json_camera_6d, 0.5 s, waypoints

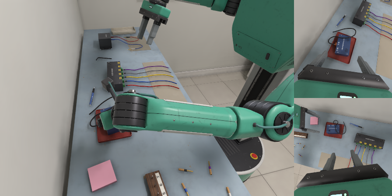R -8 -228 645, -36 83 43, -59 -56 59, 50. L -102 67 566, -31 17 94, 89 -28 35, 100. Camera 555, 3 -74 -67
{"right": {"position": [-0.008, -0.228, 0.645], "rotation": [-0.727, 0.041, -0.685, -0.586, -0.556, 0.589], "gripper": 0.050}, "left": {"position": [-0.102, 0.067, 0.566], "rotation": [-0.321, -0.945, 0.063, 0.894, -0.280, 0.349], "gripper": 0.100}}

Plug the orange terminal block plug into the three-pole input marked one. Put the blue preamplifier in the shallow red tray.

{"right": {"position": [-0.008, -0.228, 0.645], "rotation": [-0.727, 0.041, -0.685, -0.586, -0.556, 0.589], "gripper": 0.050}, "left": {"position": [-0.100, 0.062, 0.556], "rotation": [-0.320, -0.945, 0.062, 0.895, -0.281, 0.346], "gripper": 0.100}}
